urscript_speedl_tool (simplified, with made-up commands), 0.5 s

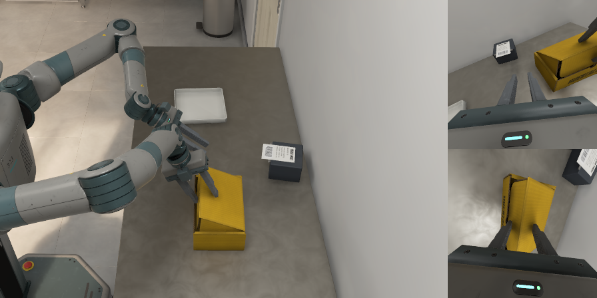R -9 1190 1035, 42 91 0, 91 -42 2, 57. L -20 1190 1246, 82 55 -14, -23 10 -97, 30. Base. Camera 1316, 3 69 72, 100 -4 0

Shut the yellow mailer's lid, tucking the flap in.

right: speedl(in_tool([0.000, 0.000, 0.000, 0.00, 0.00, 0.00]), a=5)
right: rq_move(144)
left: speedl(in_tool([0.017, -0.086, 0.106, 0.22, 0.16, 1.34]), a=5)
left: rq_move(196)
set_base([0.000, 0.000, 0.000])
